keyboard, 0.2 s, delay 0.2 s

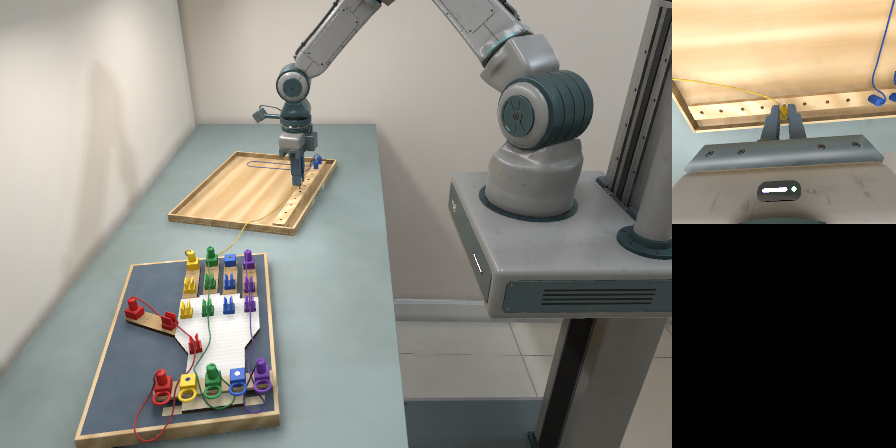R -93 518 1138, 0 100 1, 24 -1 97, 11. Base. Camera 569, 0 49 87, 100 1 0

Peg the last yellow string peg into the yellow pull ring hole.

> a13 r41 s24 x11
